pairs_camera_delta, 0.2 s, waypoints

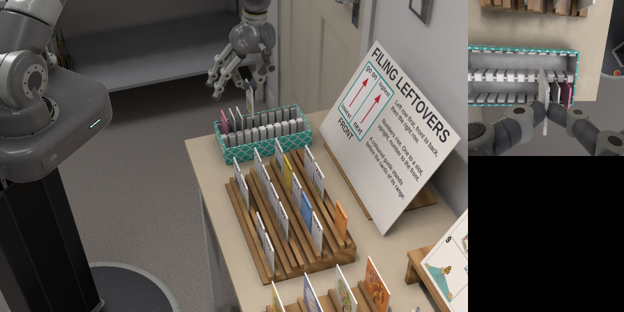R 39 -188 1627, -5 77 64, -96 13 -24, 0, tips 0 -12 175, 30 95 176, 0 10 177, -30 95 176. Base. Camera 1946, -5 -74 -67

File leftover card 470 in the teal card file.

position x=-7 y=-16 z=+29 rotation rx=+0.3 ry=+0.0 rz=-0.1 thumb thumb_x=+0 thumb_y=+9 thumb_z=-3 index index_x=+0 index_y=+0 index_z=+0 middle middle_x=+0 middle_y=-13 middle_z=-5 ring ring_x=+0 ring_y=+0 ring_z=+0 | base forward=+0 left=+0 turn_left=+0.0
